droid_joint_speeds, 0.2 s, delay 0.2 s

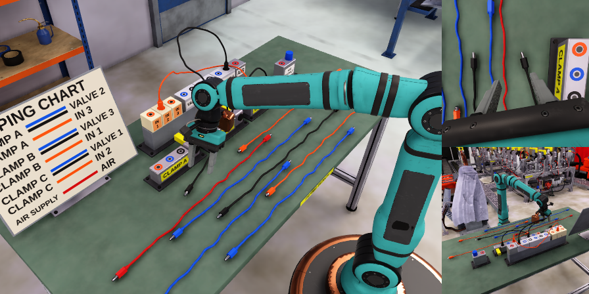R joints -23 -2 108 20 73 89, 556 292 90, -11 30 -95, 95 32 0, 55. Base. Camera -70 816 908, 53 -51 -67, -70 -72 0

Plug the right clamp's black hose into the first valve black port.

[-0.01, 0.03, 0.04, 0.06, -0.09, 0.04, 0.50, 0.000, 0.000, 0.00]
